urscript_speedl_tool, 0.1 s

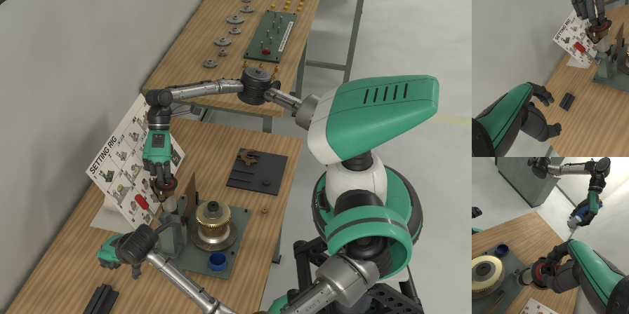R -188 1009 1030, 0 100 1, -1 1 -100, 21, tips 15 29 124, 24 65 125, 7 65 125, -10 40 64, -21 39 58. L -249 1009 719, 0 100 0, 71 0 -70, 45, tips 15 -17 124, 23 -77 125, 6 -77 125, -10 -40 66, -21 -39 60. Base. Camera 1321, 1 67 74, 100 -1 0

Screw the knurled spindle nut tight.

speedl(in_tool([-0.001, -0.008, 0.003, -0.04, -0.01, 1.99]), a=5) # right
rq_move(240) # right
set_thumb([0.000, 0.000, 0.000]) # right
set_index([0.000, 0.000, 0.000]) # right
set_middle([0.002, -0.015, -0.012]) # right
set_ring([0.000, 0.005, -0.017]) # right
set_little([0.000, 0.000, 0.000]) # right
speedl(in_tool([0.000, 0.000, 0.000, 0.00, 0.00, 0.00]), a=5) # left
rq_move(134) # left
set_thumb([0.000, 0.000, 0.000]) # left
set_index([0.000, 0.000, 0.000]) # left
set_middle([0.000, 0.000, 0.000]) # left
set_ring([0.000, 0.000, 0.000]) # left
set_little([0.000, 0.000, 0.000]) # left
set_base([0.000, 0.000, 0.00])
